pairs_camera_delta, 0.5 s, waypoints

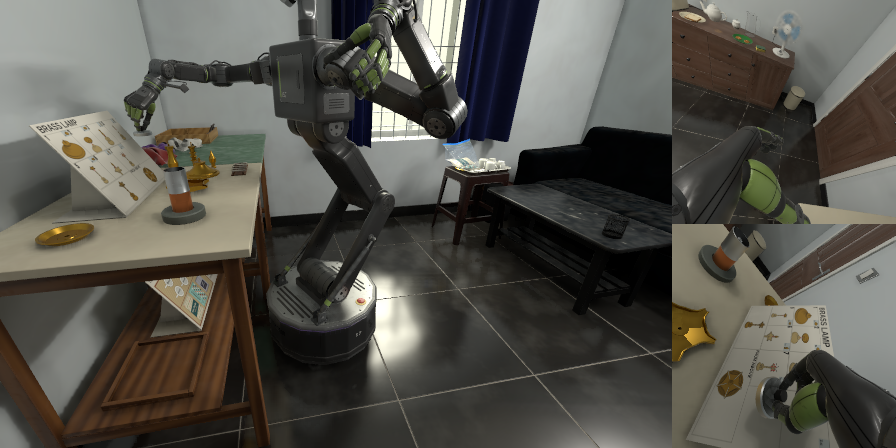R -700 -349 1117, -36 82 44, -12 43 -90, 5, tips 15 33 123, 15 62 124, 7 44 64, -10 43 57, -22 42 52. L 11 -305 606, -79 62 5, -45 -63 64, 96, tips 15 12 123, 21 -106 124, 4 -106 125, -13 -107 122, -28 -104 102. Base. Camera 1142, -1 -91 -42

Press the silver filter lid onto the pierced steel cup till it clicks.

R: position x=+119 y=+60 z=-141 rotation rx=-0.5 ry=-14.9 rz=-7.0 grip=-5 thumb thumb_x=+0 thumb_y=+4 thumb_z=-1 index index_x=+1 index_y=-3 index_z=-1 middle middle_x=+0 middle_y=-1 middle_z=+0 ring ring_x=+0 ring_y=+0 ring_z=+0 little little_x=+1 little_y=-1 little_z=+0 | L: position x=+0 y=+0 z=+0 rotation rx=+0.0 ry=+0.0 rz=+0.1 | base forward=+0 left=+0 turn_left=+0.0
